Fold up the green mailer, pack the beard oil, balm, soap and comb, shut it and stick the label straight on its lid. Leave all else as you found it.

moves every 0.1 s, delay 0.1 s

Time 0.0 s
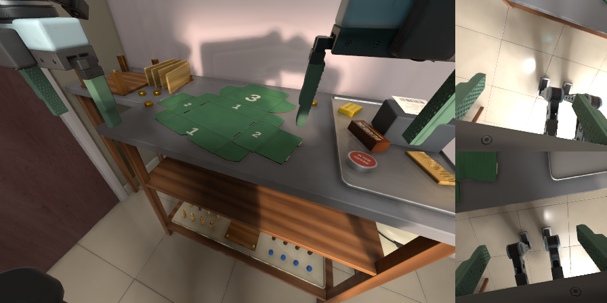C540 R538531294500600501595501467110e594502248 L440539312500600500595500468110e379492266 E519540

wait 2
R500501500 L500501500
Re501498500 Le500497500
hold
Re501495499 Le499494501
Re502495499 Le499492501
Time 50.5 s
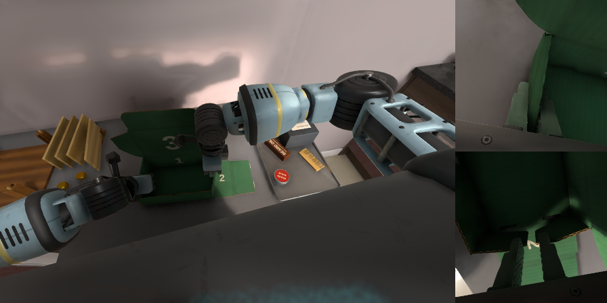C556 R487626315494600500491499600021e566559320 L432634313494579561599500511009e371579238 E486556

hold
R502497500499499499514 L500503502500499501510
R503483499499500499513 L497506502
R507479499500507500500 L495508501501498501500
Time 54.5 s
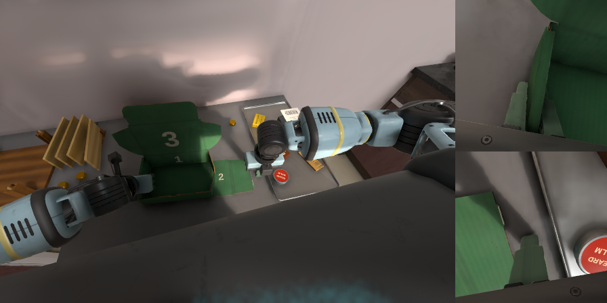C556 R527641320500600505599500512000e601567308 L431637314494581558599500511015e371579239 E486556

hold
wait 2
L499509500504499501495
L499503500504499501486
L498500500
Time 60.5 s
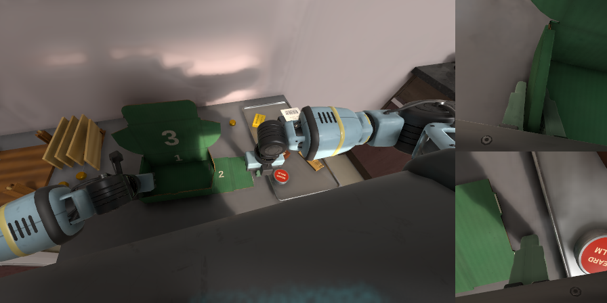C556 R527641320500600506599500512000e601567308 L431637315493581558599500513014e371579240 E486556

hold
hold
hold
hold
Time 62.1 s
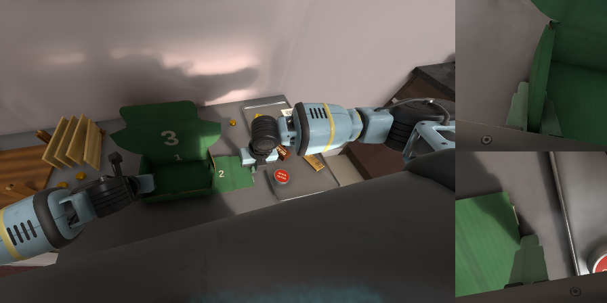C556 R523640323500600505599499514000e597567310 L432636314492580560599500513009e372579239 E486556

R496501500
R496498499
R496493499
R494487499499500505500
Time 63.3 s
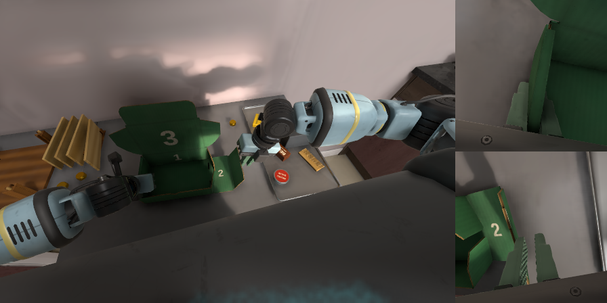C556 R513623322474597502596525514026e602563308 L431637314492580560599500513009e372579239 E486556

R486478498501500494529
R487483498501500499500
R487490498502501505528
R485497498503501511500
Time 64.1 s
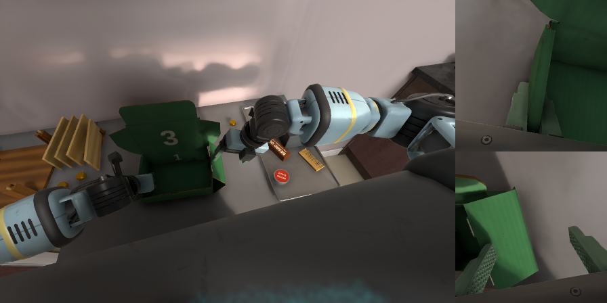C556 R499619321454588511589544513095e600567308 L431637314492580559599500514009e372579239 E486556

R481520501504504516483
R484513500503504511500
R486504500503503505466
R487499500503502502500
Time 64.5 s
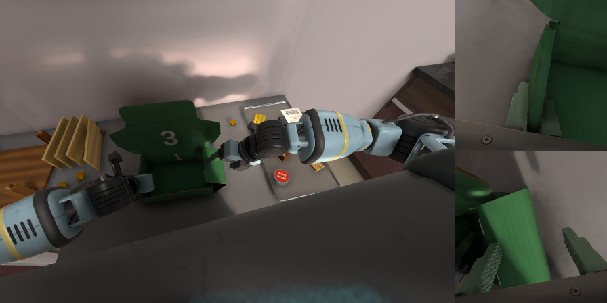C556 R492624321441579518581558511064e601575305 L431637314492580560599500514009e372579239 E486556

R487497500503502501490
R484498500504503500500
R481500499504503499500
R481503499506503493500e470505511
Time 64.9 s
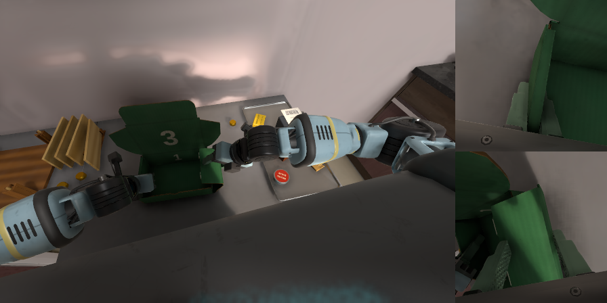C556 R485623320441577524581558512054e594578307 L431637314492580560599500514009e372579239 E486556

R484506499507503487500
R490508500507502484500
R496510500507502482500
R500513501506501482500
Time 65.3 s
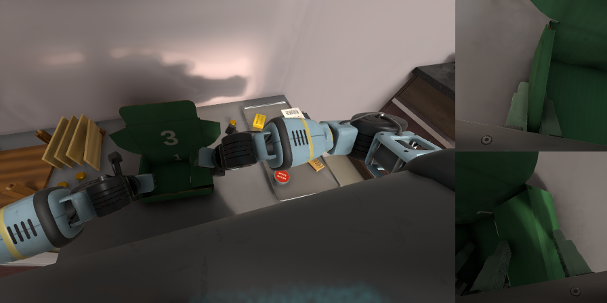C556 R481625320457584534590541513054e582578311 L432637314492580560599500514009e372579239 E486556

R500513501505501482496
R502515500504500482500e467495505
R503516500503500482495
R505518501502500485500
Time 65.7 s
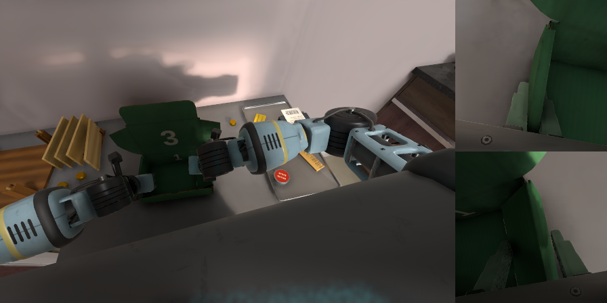C556 R481632320484590541598511514045e564577314 L432637314492580560599500513009e372579239 E486556

R506518502502500489488
R506508504507500495500
R506498507512500499492
R506494510515501501500
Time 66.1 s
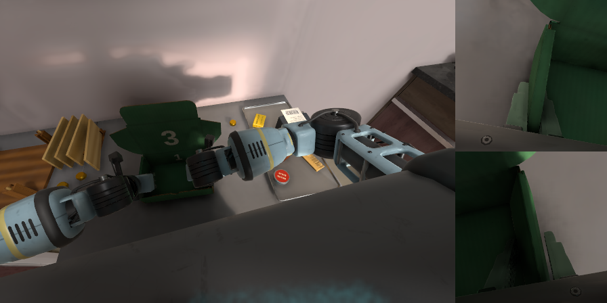C556 R483636321493588547599500515028e561578313 L432637315492580560599500513009e372579239 E486556

R506492511514501502500e502496502
R505494508509501501500
R504497506505501500473
hold
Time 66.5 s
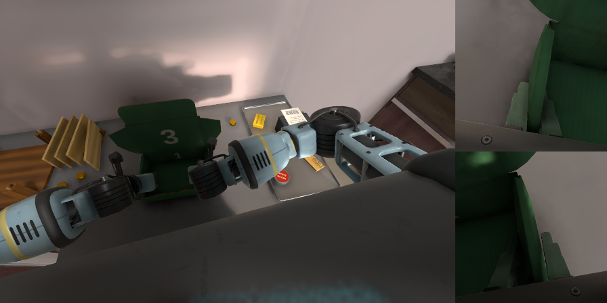C556 R484634323491579560599500514015e560577314 L432636315492579561599499515009e372580239 E486556

hold
hold
hold
hold
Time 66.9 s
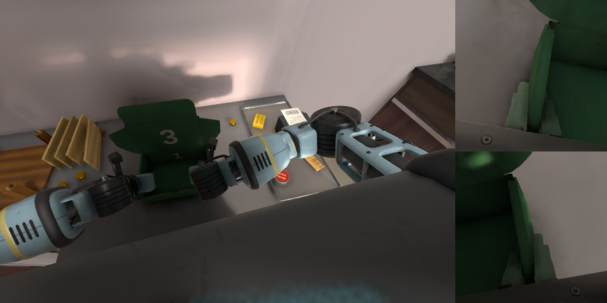C556 R484634324492579561599499515008e561577314 L432636315492579561599499515009e372580239 E486556

hold
hold
hold
hold
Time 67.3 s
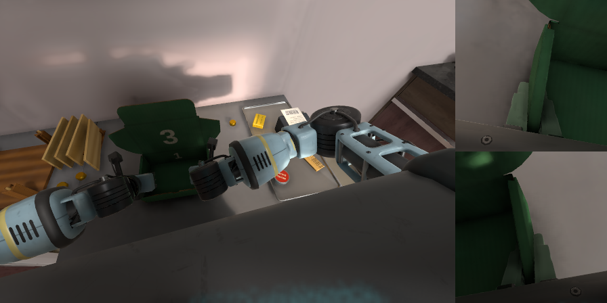C556 R484634324492579561599499515008e560577314 L432636315491579561599499515009e372580239 E486556

R500502502500501501507
R501506502
R501509501
R501511501
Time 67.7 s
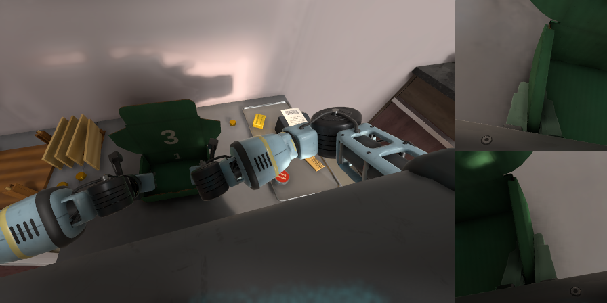C556 R484635324491579560599500515009e561577314 L432636315491580560599500515009e372580239 E486556

R501515501
R501518501
R501521500
R502522500502501499507
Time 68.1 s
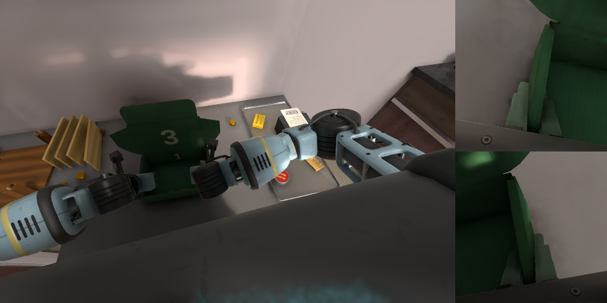C556 R484637324490580559599500515010e561578314 L432637315491581558599500516009e372580240 E486556

R502520501
R502519501503501500510
R502519502504501500504 L499503501
hold
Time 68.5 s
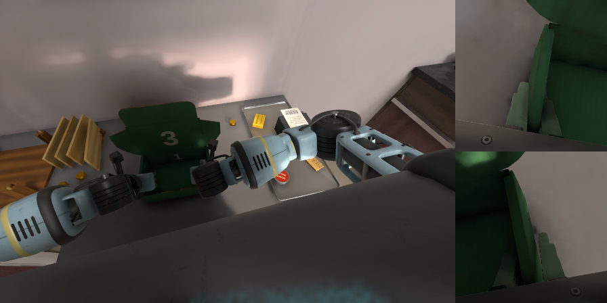C556 R484638324491582557599501515020e561579314 L432637315491580559599500516009e372580240 E486556

hold
hold
R502517503
hold
hold
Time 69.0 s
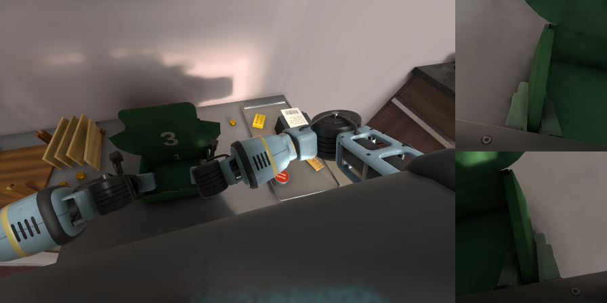C556 R484638324491582557599501515014e561579313 L432637315491580559599500516009e372580240 E486556

R501509505506500500510e497501499
R500500507506499500520
R499492509506498500500
R498484507504498500506 L499502501
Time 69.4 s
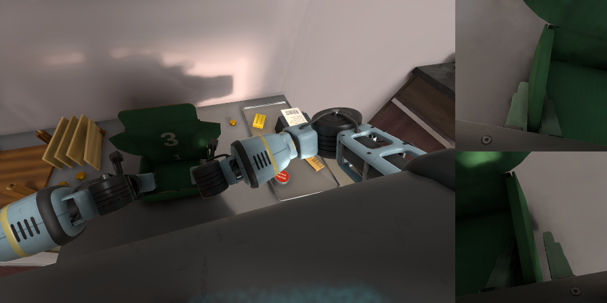C556 R484636324490581558599500516034e562578314 L432637314491581558599500516009e372580240 E486556

R500473493500498500500 L498498501
R503465480495499499500e501484506 L498493501
R505461475493500499500e499482506 L500489500
R508463478492500499505e502484505 L502487502
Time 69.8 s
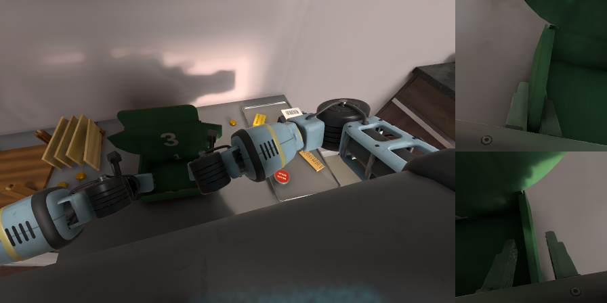C556 R485624320490583555598500518037e563573315 L432634314491579561599501513009e372579238 E486556

R519471493491499498500e518484505 L506488507
R530478509490499498503e535483503 L511490513500499499500
R536484519490498498500e544483499 L515494518500498499500
R537486523491498498500 L517496522500498500500
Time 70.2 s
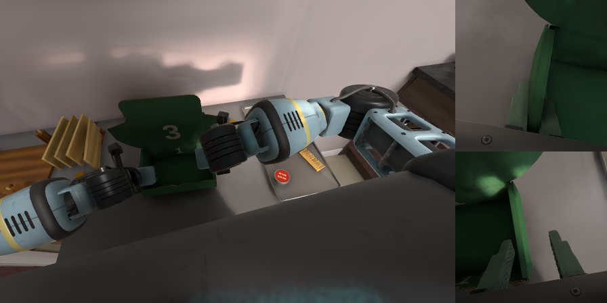C556 R497610320491590542598500520045e575564317 L436629320491578561599500515009e375578245 E486556

R537488524491498498500 L517498523500498500500
R537488525491498498505 L517498522500498499500
R537488525492498498500 L517497522500497499500e519501523
R535489523492498498500 L516498521
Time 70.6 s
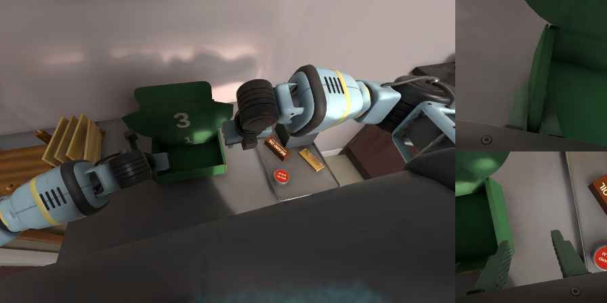C556 R511606329493595531597500523050e590559315 L442628328489579561598500518009e381580252 E486556

R521493514 L510499513500499500500
hold
hold
hold
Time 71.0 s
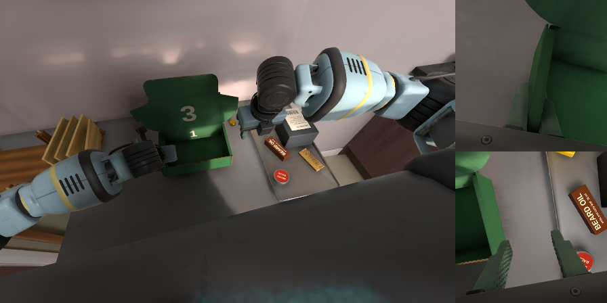C556 R519603334494596525597500525050e598556312 L446627333488579560598500520009e386580258 E486556

R500501500
hold
R501502500 L501501500
hold
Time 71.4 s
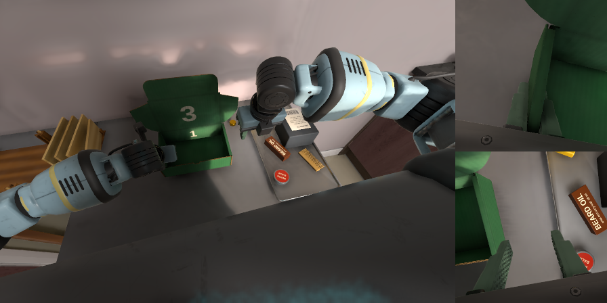C556 R519603334494596526597500524050e598556312 L446628333488579560598500519009e386580258 E486556

L500501499
hold
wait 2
R517509509495493498500 L500512500
R534517517491487496497 L500522500
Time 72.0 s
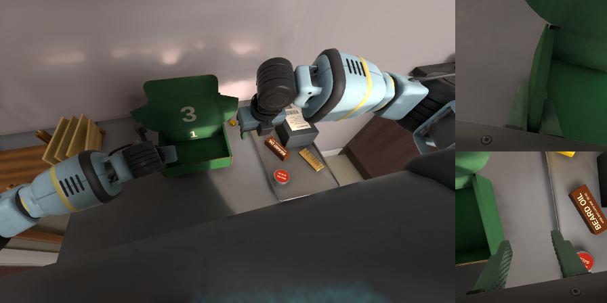C556 R519603334494596526597500524050e598556312 L446628333488579560598500519009e386581258 E486556

R542520520489485496500e524498487 L501521500
R542519520490484495500e519497489 L501512500500500500517
R541518520490484495500e513499492 L500506499
R537517518490486496500 L500500498500500500518
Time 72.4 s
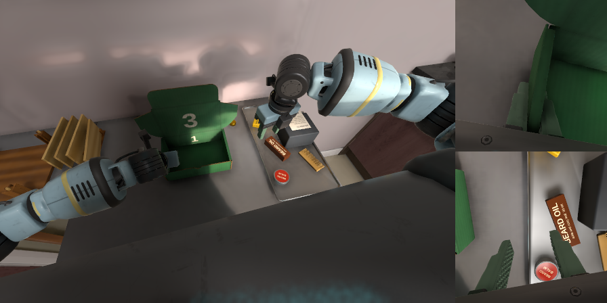C556 R535611342496599510589499545047e607556306 L446635333487579560598500520014e387584257 E486556

R523511511494491497500 L502488492
R508504504 L504476484e492490499
L505466477
L504463475500501500500
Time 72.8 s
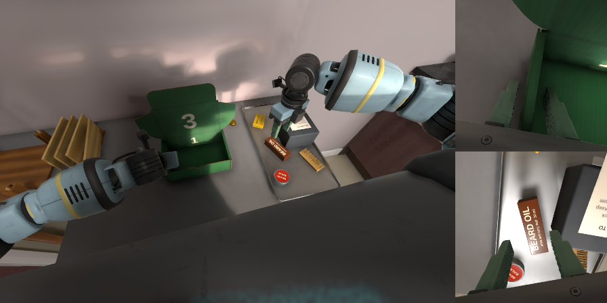C556 R546616347500600500582500557047e610556305 L447630329488579560598500520032e386582256 E486556

L499469479497508502500
L491478485494516504500
R500500500 L485485490492523505500
L481490493491527505500e475471482
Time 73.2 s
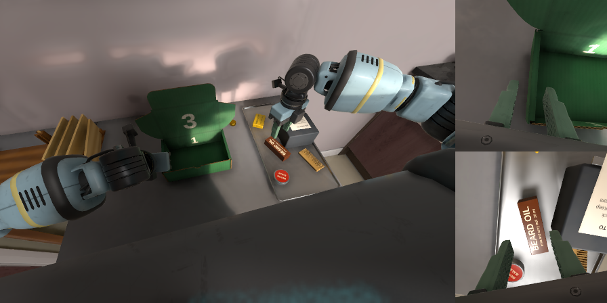C556 R546616347500600500582500557047e610556305 L446617320492581559600504507032e379575254 E486556

L480492495491528506500e477471481
L480493495491528506500e482475483
L480493495491529506500
L480494495491529506497
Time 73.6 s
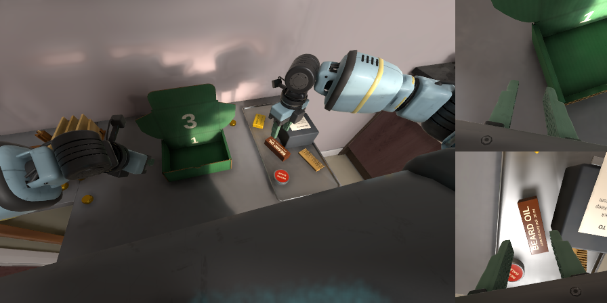C556 R546616347500600500582500557047e610556305 L437613317507588548593512465032e370564246 E486556

L480493496491529507500
L480494495491529507500
L480493495491529507500
L480493495491529507500
